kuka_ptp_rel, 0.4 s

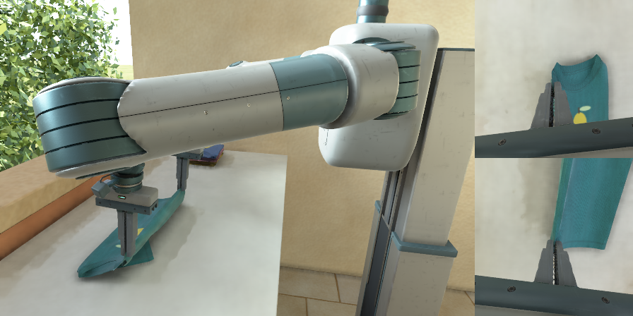R joints 82 40 -106 109 -107 71 -17, 567 -199 876, 7 0 -100, 100 0 7, 4. L joints 84 38 -108 108 74 -70 -16, 568 189 877, 7 0 -100, 100 0 7, 4. Torso joints 787. Base. Camera 215 797 1339, 15 -94 -32, -99 -17 3

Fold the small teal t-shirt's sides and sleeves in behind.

R: PTP_REL {A1 -1.95, A2 1.73, A3 -1.05, A4 6.09, A5 -8.62, A6 -0.44, A7 6.75}
R: GRIP(3.6)
L: PTP_REL {A1 -1.91, A2 1.62, A3 -1.07, A4 6.02, A5 -8.72, A6 0.31, A7 6.96}
